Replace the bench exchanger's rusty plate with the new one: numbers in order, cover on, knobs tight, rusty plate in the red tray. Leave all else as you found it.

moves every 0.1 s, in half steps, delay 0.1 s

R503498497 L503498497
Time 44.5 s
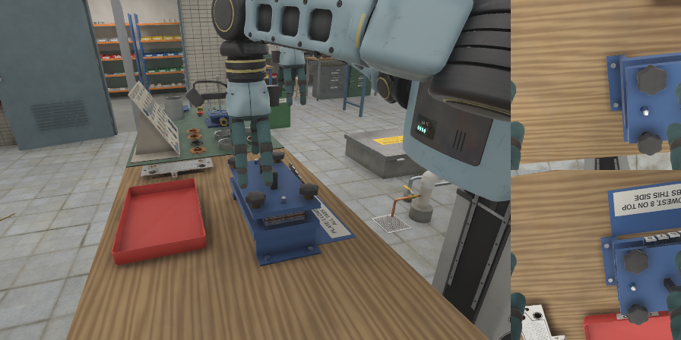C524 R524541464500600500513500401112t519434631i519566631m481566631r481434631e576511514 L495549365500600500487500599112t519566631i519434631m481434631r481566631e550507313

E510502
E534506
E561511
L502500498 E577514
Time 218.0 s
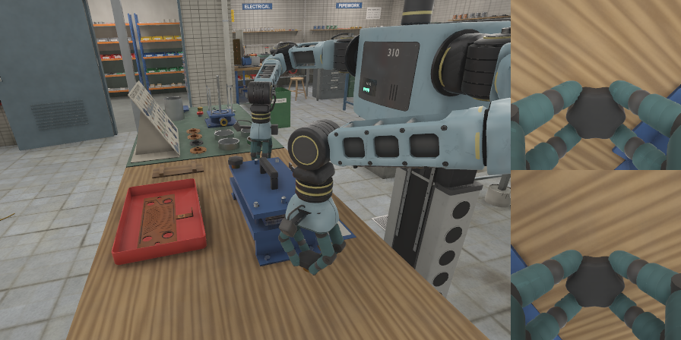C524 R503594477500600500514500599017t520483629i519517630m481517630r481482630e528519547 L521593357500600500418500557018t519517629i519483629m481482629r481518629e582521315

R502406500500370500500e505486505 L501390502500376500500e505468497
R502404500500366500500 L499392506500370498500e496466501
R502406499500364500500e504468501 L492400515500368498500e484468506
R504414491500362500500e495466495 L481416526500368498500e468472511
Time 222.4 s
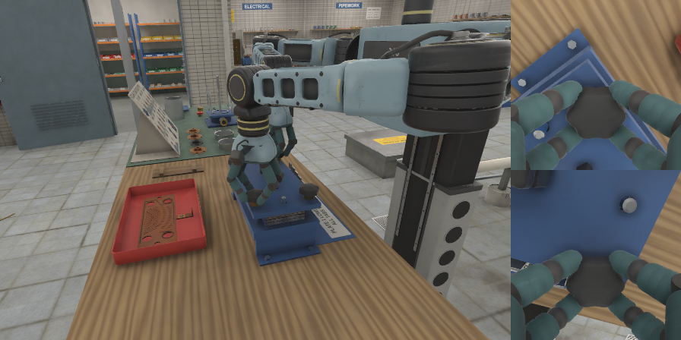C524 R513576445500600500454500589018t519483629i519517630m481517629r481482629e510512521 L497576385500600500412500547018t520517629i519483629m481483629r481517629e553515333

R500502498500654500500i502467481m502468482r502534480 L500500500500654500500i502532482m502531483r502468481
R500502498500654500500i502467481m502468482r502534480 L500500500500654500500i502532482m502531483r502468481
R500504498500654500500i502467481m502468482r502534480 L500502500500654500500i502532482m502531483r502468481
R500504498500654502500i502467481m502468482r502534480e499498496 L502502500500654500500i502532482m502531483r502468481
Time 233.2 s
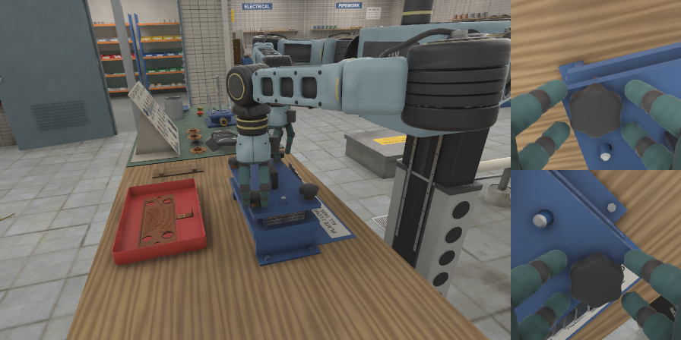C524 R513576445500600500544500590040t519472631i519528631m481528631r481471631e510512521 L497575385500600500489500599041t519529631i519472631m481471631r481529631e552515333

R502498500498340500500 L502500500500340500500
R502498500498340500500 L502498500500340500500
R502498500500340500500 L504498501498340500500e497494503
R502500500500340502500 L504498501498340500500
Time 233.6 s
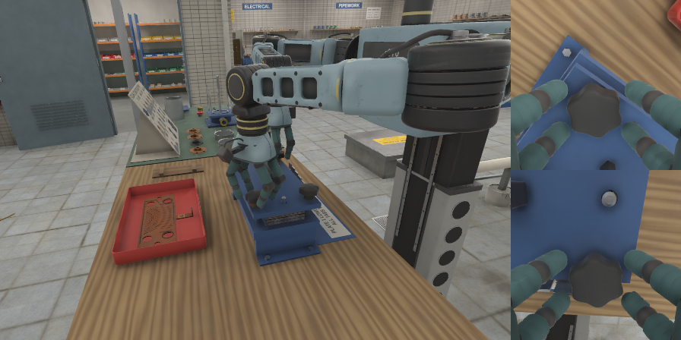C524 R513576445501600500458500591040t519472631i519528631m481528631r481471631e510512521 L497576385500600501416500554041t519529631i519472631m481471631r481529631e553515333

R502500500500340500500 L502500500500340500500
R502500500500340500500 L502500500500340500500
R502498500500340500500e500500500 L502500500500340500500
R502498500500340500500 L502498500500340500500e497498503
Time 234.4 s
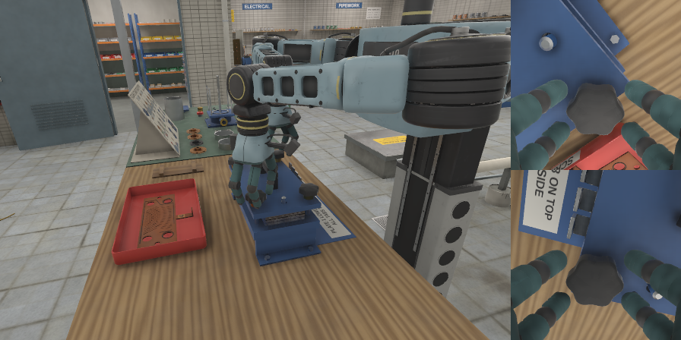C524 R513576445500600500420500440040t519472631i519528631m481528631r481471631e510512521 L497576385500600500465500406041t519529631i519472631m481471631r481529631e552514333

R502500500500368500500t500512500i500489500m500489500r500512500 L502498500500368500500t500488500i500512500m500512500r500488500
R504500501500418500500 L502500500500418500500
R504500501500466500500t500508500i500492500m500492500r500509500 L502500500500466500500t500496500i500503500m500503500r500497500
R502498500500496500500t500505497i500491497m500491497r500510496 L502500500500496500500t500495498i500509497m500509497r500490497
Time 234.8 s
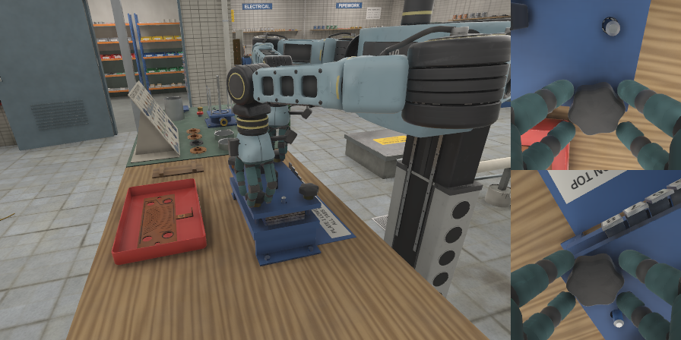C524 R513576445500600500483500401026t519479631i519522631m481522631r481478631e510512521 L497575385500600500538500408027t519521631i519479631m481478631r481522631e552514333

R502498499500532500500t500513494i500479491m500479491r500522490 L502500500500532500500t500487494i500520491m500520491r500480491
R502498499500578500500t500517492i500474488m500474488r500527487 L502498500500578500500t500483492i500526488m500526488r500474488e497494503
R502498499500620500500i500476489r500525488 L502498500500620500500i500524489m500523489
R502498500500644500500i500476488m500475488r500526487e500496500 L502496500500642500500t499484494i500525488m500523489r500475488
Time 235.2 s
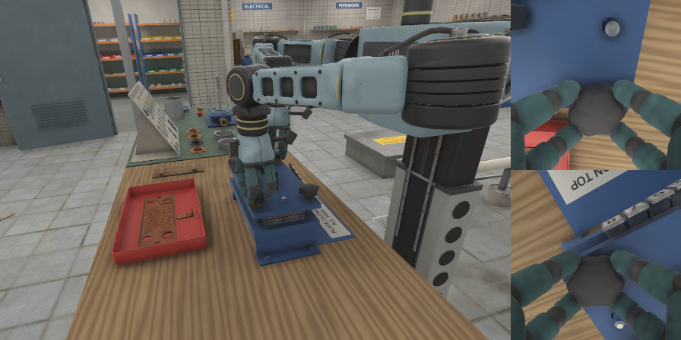C524 R513576445500600500471500404019t519482630i519518630m481518630r481481630e510512521 L497576385500600500527500404021t519519630i519481630m481483630r481518630e552514333

R502496500500652500500t499518492i500472486m500472485r500530484 L502496499500652500500t499483493i500529486m500527487r500472486
R502496500500654500500t499520491i500469483m500468483r500533482 L502496499500654500500t499480492i500532483m500530484r500469483
R502496500500656500500t499521490i500468482m500467481r500534481 L502496500500656500500t499480490i500533481m500532482r500467481
R502496500500656500500r500534480e500496498 L502496500500656500500t499480491e498498500
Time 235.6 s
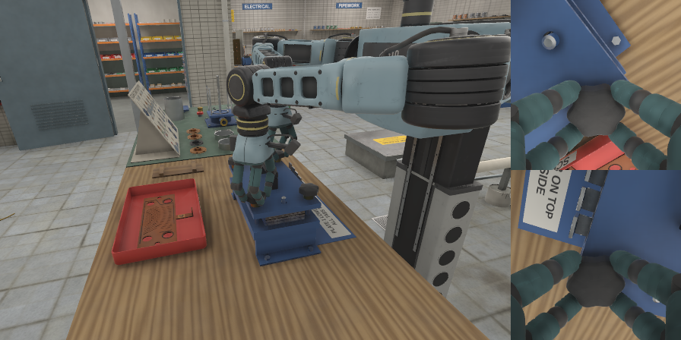C524 R513576445500600500411500455018t519483629i519517630m481518630r481482630e510512521 L497576386500600500449500414020t519518629i519482630m481483630r481518630e552514333

R502496500500656500500 L502496500500656500500
R502496499500656500500 L502496499500656502500
R502496499500656500500 L502496499500656502500
R502496499500656500500 L502496499500658500500
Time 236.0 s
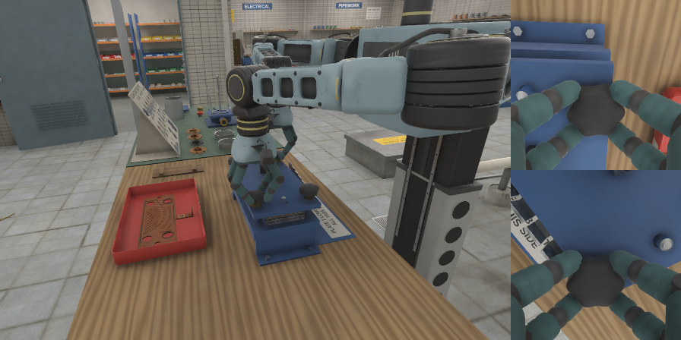C524 R513576445500600500408500539018t519483629i519517630m481518630r481482630e510512521 L497576386501600500401501483020t519517629i519482630m481483630r481517630e552515333

R502496499500656500500e500496500 L502496499500658500500
R502496499500656500500 L500496500500656500500
R502496499500656500500 L500496500502656500500
R502496499500658500500 L500496500502656500500
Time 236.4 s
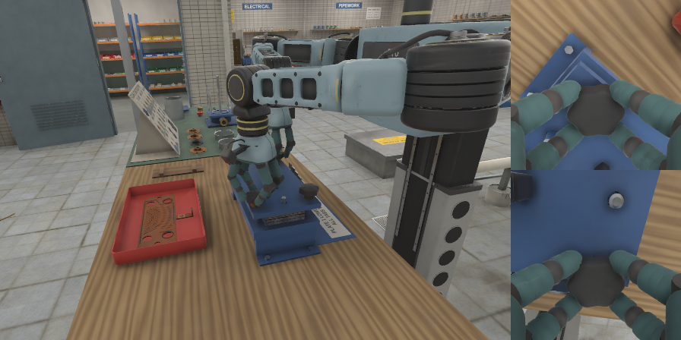C524 R513576445501600500470500595018t519483629i519517630m481518630r481482630e510512521 L497576386501600500424501565019t519517629i519482630m481483630r481517630e552515333

R502496499500658500500e500496500 L500496500502656500500e500496502
R502496499500656500500 L500496500501656502500
R502496499500656500500 L500496500501656502500
R502496499500656500500 L500496500500656500500
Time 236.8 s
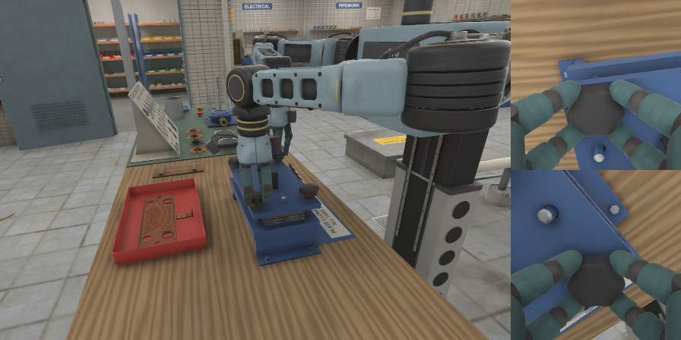C524 R513576445501600500554500584018t519483629i519517630m481518630r481482630e510512521 L497576385501600500500500600019t519517629i519482630m481483630r481517630e552515333

R502496499500656500500e500496500 L500496500500656500500
R502496499500656500500 L500496500500656500500
R502496499500656500500 L500496500502658500500
R502496499500656500500 L502496500502658500500
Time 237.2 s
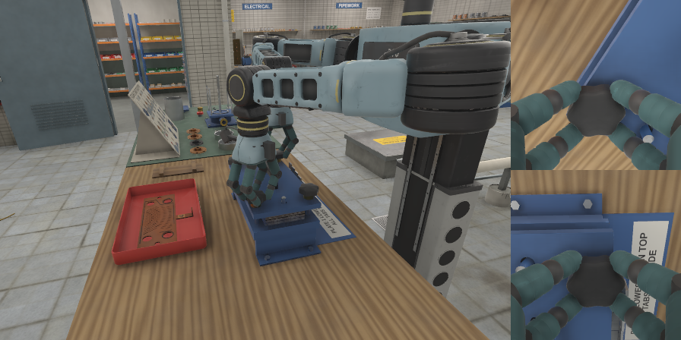C524 R513576445500600499599500513018t519483629i519517630m481518630r481482630e510512521 L497576385500600499576500564019t519517629i519482630m481483630r481517630e552515333

R502496499500656500500e499496496 L502496500500656500500e500496502
R502496499500656500500 L502496500500656500500
R502496499500636500500t500511496i500482492m500482492r500518492 L501496502500634500500t499490497i500518493m500517493r500482493
R502496499500596500500t500501500i500501500m500501500r500501500 L502496500500596500500t499500500i500501500m500499500r500501500
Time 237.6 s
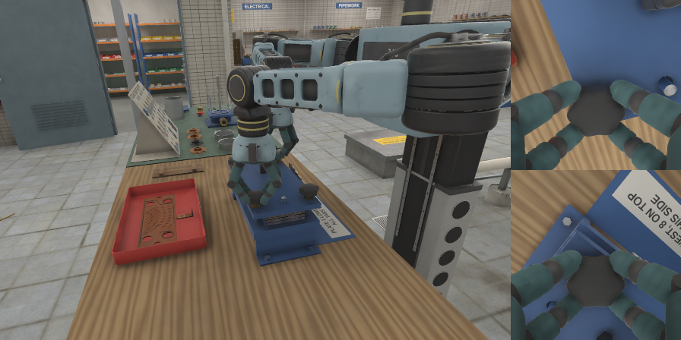C524 R513576445500600499574500433018t519483629i519517630m481518630r481482630e510512521 L497576385500600500599500483019t519517629i519482630m481483630r481517630e553515333

R502496500500556500500t500498500i500502500m500502500r500498500 L502496500500556500500t500502500i500498500m500498500r500502500
Rt500496500i500504500m500504500r500497500 Lt500503500i500496500m500496500r500504500
Rt499492500i500508500m500508500r500493500 Lt500507500i500493500m500492500r500507500
Rt499491501i500509501m500509501r500491500 Lt499509500i500491500m500490500r500508500
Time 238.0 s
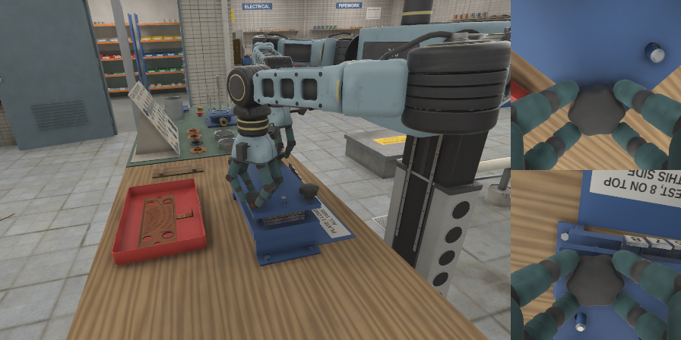C524 R513576445500600499540500408024t520480630i519520630m481521630r481479631e510512521 L497576385500600500583500444025t520521630i519479630m481480630r481521631e553515333

Ri500508501m500507501r500492500 Lt499509501i500493501m500491501
R502500500t500497501i500504501m500503501r500496500 Lt499503501i500497501m500496501
R502500500500492500500i500501500m500501500r500499500 L502498500500492500500
R502500500500452500500 L502498500500452500500
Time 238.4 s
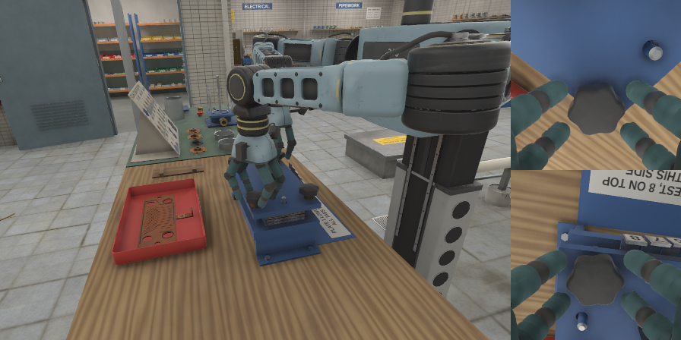C524 R513576445500600499538500408041t519471631i519529631m481528631r481471631e510512521 L497576385500600500582500443042t519530631i519471631m481471631r481528631e553515333

R502498500500404500500 L502498500500404500500
R502498500502366500500e499496498 L502500500500366500500
R502498500500348500500 L502500500500350500500
R502500500500342500500 L502500500500344500500e500494502
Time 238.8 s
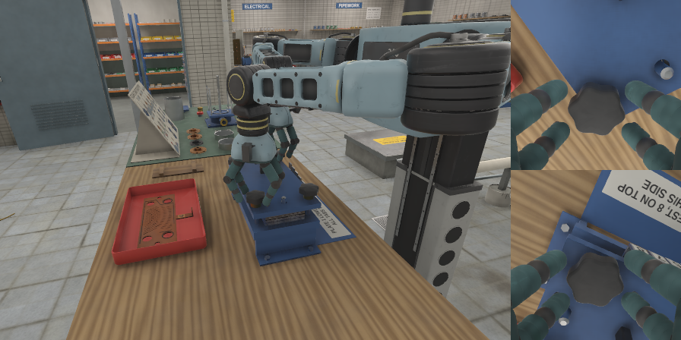C524 R513576445500600500572500431041t519471631i519528631m481528631r481471631e510512521 L497576385500600500598500480041t518529631i519472631m481471631r481529631e552516333

R502500500500342500500 L504498501500340500500
R502500500500342502500 L504498501500340500500
R502498500500340502500e500498500 L502498500500340502500
R504498501500340502500 L502500500500340502500
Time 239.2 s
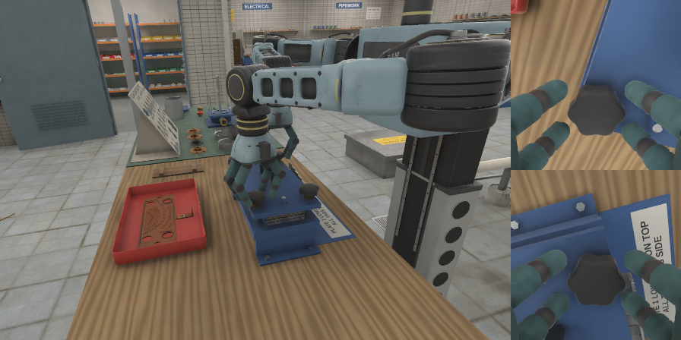C524 R512576445500600500599500511041t519471631i519528631m481528631r481471631e510512521 L497576385501600500578500563041t518529631i519472631m481471631r481529631e552515333

R504498501500340500500 L502498500500340500500
R502498500500340500500 L502498500500340500500
R502500500500340500500e499498498 L502498500500340500500e500494502
R502500500500340500500 L502500500500340500500
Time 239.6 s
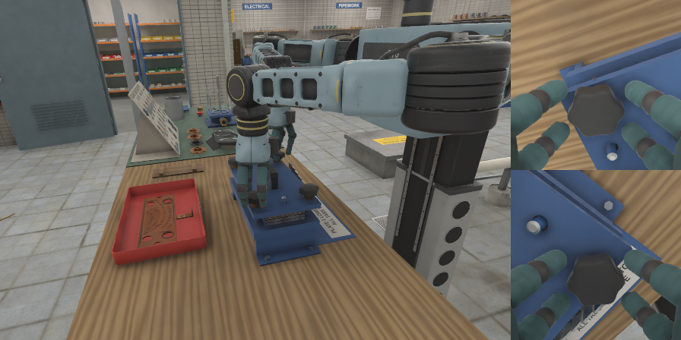C524 R513576445501600500554500584041t519471631i519528631m481528631r481471631e510512521 L497576385500600500500500600041t518529631i519472631m481471631r481529631e552515333

R502500500500340500500 L502498500500340500500
R502498500500340500500 L504500501500340500500
R502498499498340500500 L502500500500340500500
R502498500498340500500e500496498 L502500500498340500500
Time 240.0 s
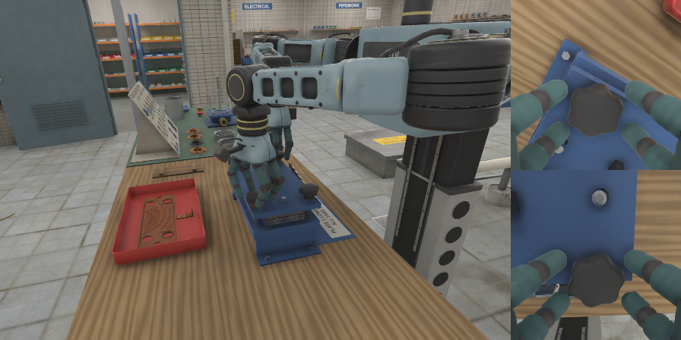C524 R513576445501600501468500595041t519471631i519528631m481528631r481471631e510512521 L497576385500600501422500563041t518529631i519472631m481471631r481529631e553515333

R502500500498340500500 L502498500500340500500
R502500500500340502500 L502498500500340500500e497494503
R502500500500340502500 L502498500500340500500
R502498500500340500500 L504498501500342500500
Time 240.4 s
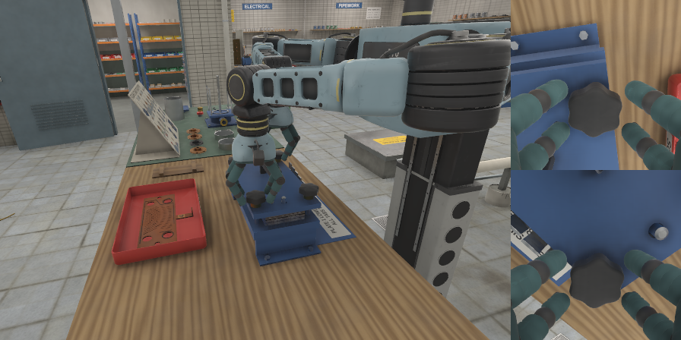C524 R513576445500600500406500535041t519471631i519528631m481528631r481471631e510512521 L497576385500600500402500479041t518529631i519472631m481471631r481529631e553515333

R502498500500340500500 L502498500500342500500
R502498500500340500500 L502498500500340500500
R502500500500340500500e500496500 L502500500500340500500
R502500500500340500500 L502500500500340500500
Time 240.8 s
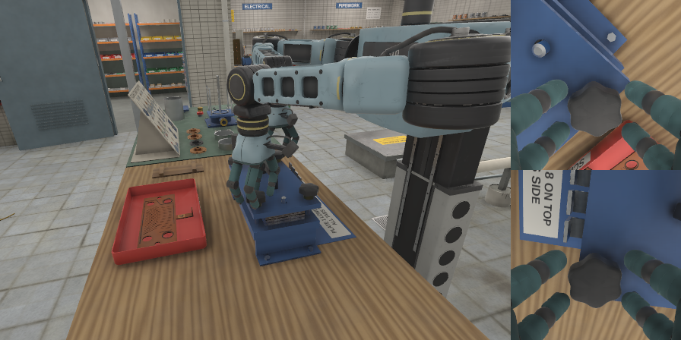C524 R513576445500600500414500449041t519471631i519528631m481528631r481471631e510512521 L497576385500600500455500411041t518529631i519472631m481471631r481529631e553514333

R502500500500350500500t500506500i500495500m500494500r500505500 L502500500500348500500t500494500i500506500m500506500r500495500e497496503
R502498500500394500500t500512500i500488500m500488500r500511500 L502498500500392500500t500488500i500512500m500512500r500489500
R502498500500444500500r500511500 L502498500500444500500m500512500r500489500
R502498500500484500500t500503499i500496499m500496499r500504499 L502498500500484500500t500495500i500505500m500505500r500494500
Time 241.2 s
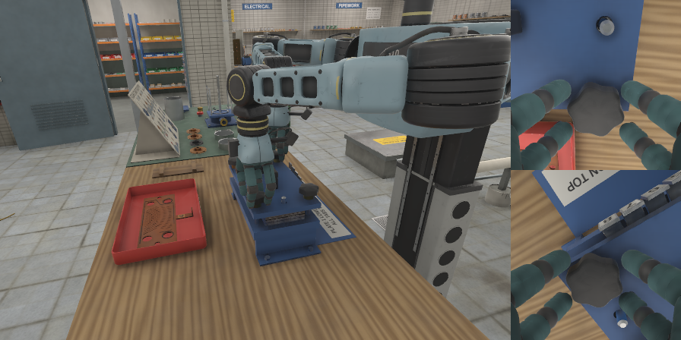C524 R513576445500600500478500402032t519476631i519524631m481524631r481475631e510512521 L497576385500600500534500406031t518523631i519476631m481476631r481525631e552514333

R502500500500512500500t500509496i500486495m500486495r500514495 L502498500500512500500t500501500i500500499m500500499r500496501
R502500500500556500500t500517492i500475488m500475488r500526488 L502500500500556500500t500489496i500516494m500515494r500487495
R502498500500600500500m500475488 L502500500500600500500t500479492i500530486m500529487r500473488
R502498500500632500500 L502498500500632500500t500478491i500532485m500530486r500472486
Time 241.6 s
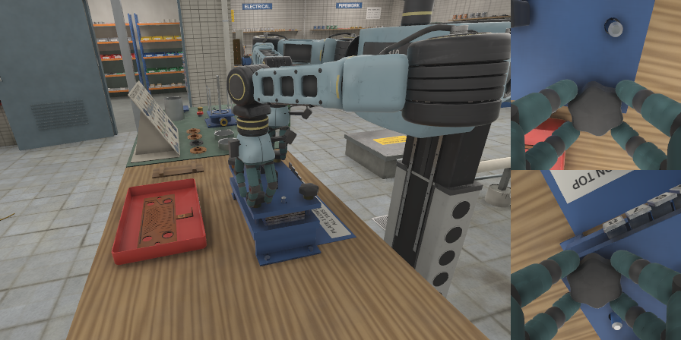C524 R513576445500600500477500403020t519481630i519518630m481518630r481481630e510512521 L497576385500600500533500406026t519521631i519480631m481480631r481519631e552514333

R502498500500648500500t499517493i500474488m500474487r500526488 L502498500500648500500t500479491i500532484m500530485r500471485
R502498500500654500500t499519492i500471485m500470485r500530485e499498496 L502498500500654500500t499477489i500535480m500532482r500468482
R502498500500656500500t499522490i500468482m500467481r500533482 L502498499500656500500t499476488i500538477m500535479r500465479
R504498501500656500500 L502498499500656500500
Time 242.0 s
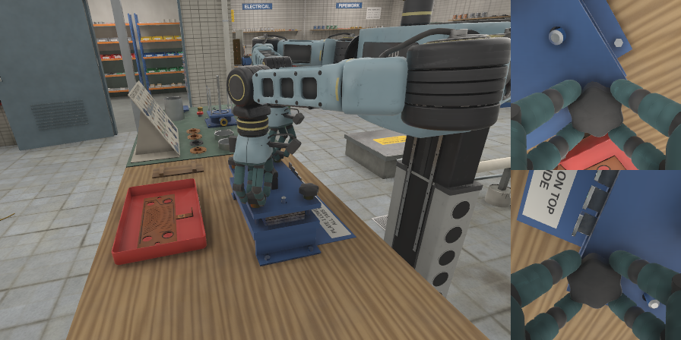C524 R512576445500600500416500446019t519482629i519517630m481517630r481481630e510513521 L497576386500600500458500409020t520518630i519482631m481483630r481518630e552515333

R504496499500656500500e500494500 L502498499500656500500
R502496499500656500500t499521490r500532482 L502498499500656500500i500537478e497496503
R502496499500656500500 L502496499500656500500
R502498499500656500500 L502496499500656502500
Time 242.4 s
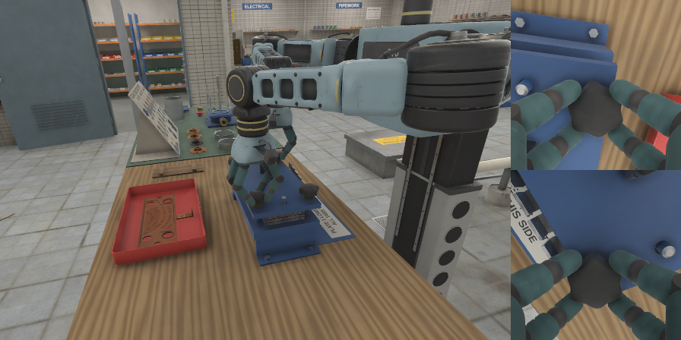C524 R513576445500600500404500529018t519483629i519517630m481517630r481482630e510512521 L497576386501600500404501473020t520517630i519482631m481483630r481517630e552515333

R502498499500656500500 L502496499501656502500
R502496499500656500500 L500498498501656502500
R502496499500656500500 L500498500500656500500i500538477
R502498499500658500500e500498500 L500498500500656500500
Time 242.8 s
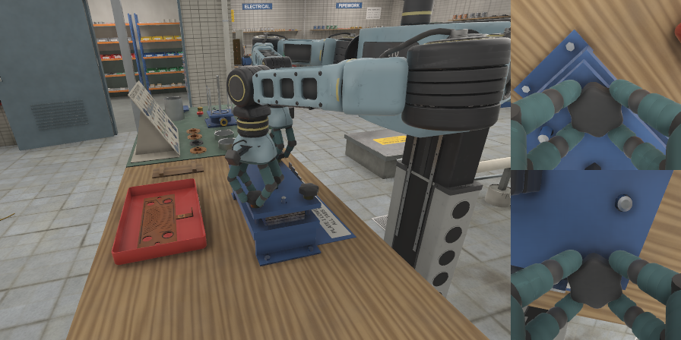C524 R513576445500600500460500592018t519483629i519517630m481517630r481482630e510512521 L497576386500600500417500556020t520517630i519482631m481483630r481517630e553515333

R502498499500658500500 L500496500500658500500
R502496499500656500500 L500496500502658500500
R502496499500656500500 L500496500502656500500
R502498499500656500500e500496498 L500496500502656500500e499496498
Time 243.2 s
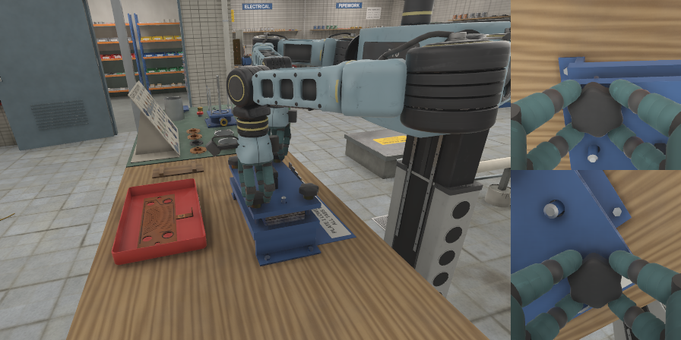C524 R513577445500600500545500589018t519483629i519517630m481517630r481482630e510512521 L497576385501600500490501600019t520517630i519482631m481483630r481517630e552515333

R502498499500656500500 L500496500502656500500
R502496499500656500500 L500496500502656500500
R502496499500656500500 L500498500502656500500
R502496499500656500500 L501496502502656500500
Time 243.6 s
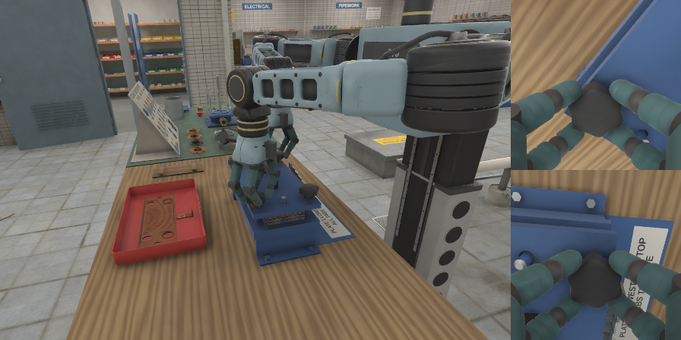C524 R513577445500600500597500524018t519483629i519517630m481517630r481482630e510512521 L497576385500600500569500572019t520517630i519482631m481483630r481518630e552515333

R502498499500656500500e499498496 L501496502500656500500t498477490i501537478m501535480r501465479
R502498500500656500500 L501496502500658500500
R502496500500650500500t499516494i500475488m500475488r500525488 L501496502500650500500t499483493i501529485m501527486r501472486
R502496500500616500500t500505498i500491497m500491497r500509497 L502498500500616500500t500494498i500511497m500510497r500490497
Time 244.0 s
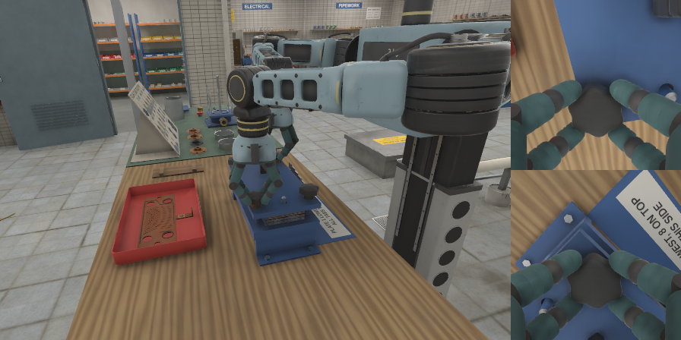C524 R513577445500600500581500441018t519483629i519517630m481517630r481482630e510512521 L497576385500600500600500493019t519518630i519482631m481484630r481518630e552516333

R502496500500576500500t500499500i500501500m500501500r500499500 L502498500500576500500t500501500i500499500m500499500r500501500
R502498500500540500500t500497500i500503500m500503500r500497500 L502498500500540500500t500503500i500497500m500497500r500503500
R502498500t500496500i500505500m500505500r500496500 Lt500504500i500495500m500495500r500504500
Rt499492500i500509500m500509500r500492500 Lt499509500i500491500m500490500r500508500
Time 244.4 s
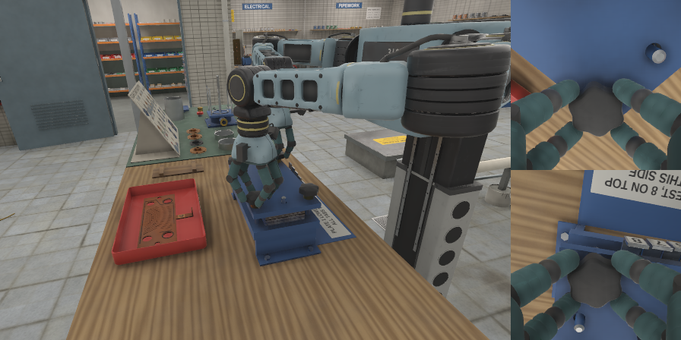C524 R513576445500600500540500408023t520480630i519520630m481520630r481479630e510512521 L497576385500600500583500444024t520520630i519480631m481481631r481520631e553516333

Rt499491501i500510501m500510501r500491501 Lt499510500i500490499m500489500r500509500
Rt499494501i500507501m500506501r500494501 Lt499507500i500494500m500492500r500506500
Ri500502501r500498501 Lt499501500i500498500m500497500
R502498500500472500500 L504498501500472500500e500494502
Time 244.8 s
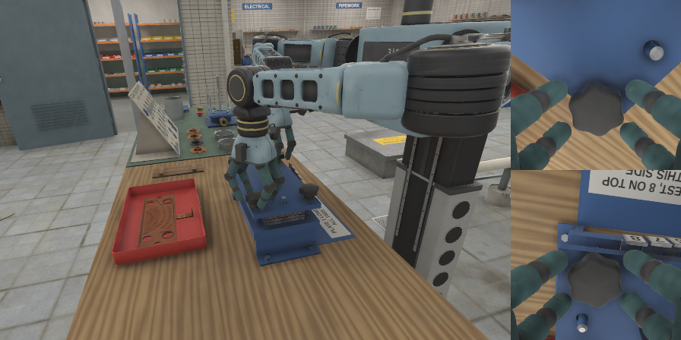C524 R513576445500600500538500407041t519472630i519529631m481528631r481472631e510512521 L497576385500600500581500442043t519530630i519471631m481471631r481528631e553516333

R502498500500426500500 L504498501500426500500i500501500
R502500500500382500500 L502498500500382500500
R502500500500356500500e500494500 L502498500500356500500
R502500500500346500500 L502498500500346500500e497500503
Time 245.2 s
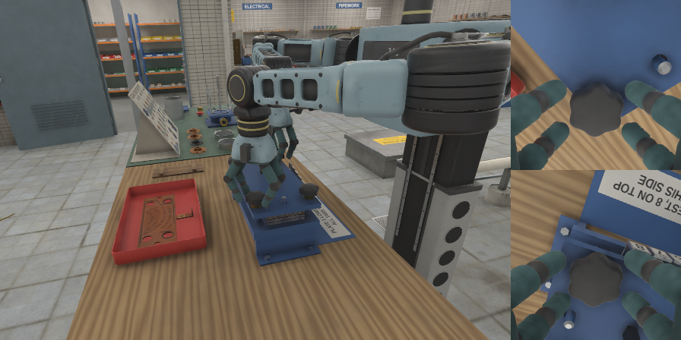C524 R513576445500600500565500424041t519471631i519528631m481529631r481472631e510512521 L497576385500600500595500470042t518529631i519471631m481471631r481529631e552515333

R502498500500342502500 L502498500500342500500
R502498500500340502500 L502498500500340500500
R502498500500340502500 L502498500500340500500
R502498500500340500500e500504502 L502498500500340500500e500496502
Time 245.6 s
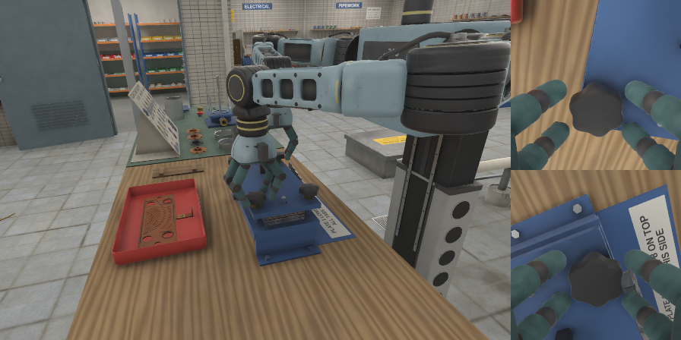C524 R513576445500600500600500500041t519471631i519528631m481529631r481472631e510511521 L497576385500600500585500553041t518529631i519471631m481471631r481529631e552516333

R502498500500340500500 L502500500500340502500
R502500500500340500500 L502500500500340502500
R502498500500340502500 L502500500500340500500
R502500500500340502500e499500496 L504498501500340500500
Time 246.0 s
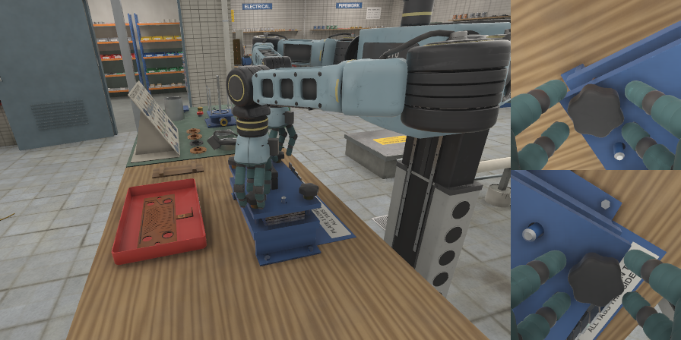C524 R513576445501600500563500578041t519471631i519528631m481529631r481472631e510512521 L497576385500600500512500599041t518529631i519471631m481471631r481529631e552515333

R502500500500340500500 L504498501500340500500
R504500501500340500500 L502498500500340500500
R504500501500340500500 L502500500500340500500
R502498500500340500500e499498496 L502500500500340500500
